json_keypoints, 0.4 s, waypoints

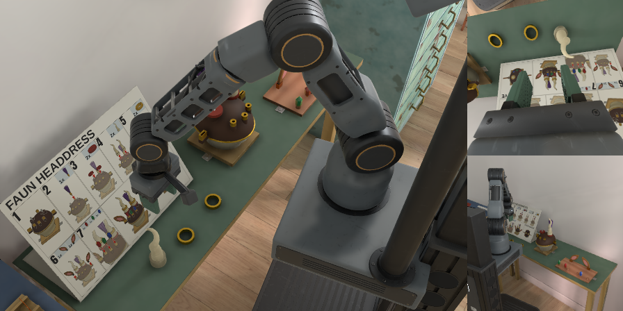R 431 202 201, 0 0 -100, 18 98 0, 48. Base. Camera 32 754 1152, 24 -58 -78, -92 -38 0
{"arm": {"points": [430.8, 201.8, 321.2, 425.0, 168.2, 201.2, 437.0, 235.4, 201.2]}, "base": [0.0, 0.0, 0.000]}

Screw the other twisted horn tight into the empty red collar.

{"arm": {"points": [431.5, 246.7, 283.4, 432.6, 212.9, 163.3, 431.4, 281.2, 163.4]}}
